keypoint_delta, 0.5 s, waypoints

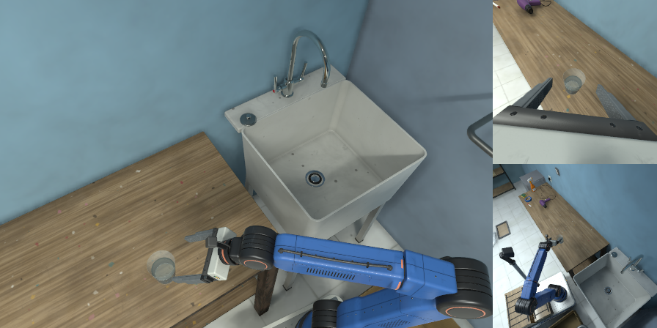R -157 1079 412, -74 65 15, 19 -1 98, 111. Camera 1511, 2 82 57, 100 -2 0

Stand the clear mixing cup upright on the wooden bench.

R504495499499500502501500501
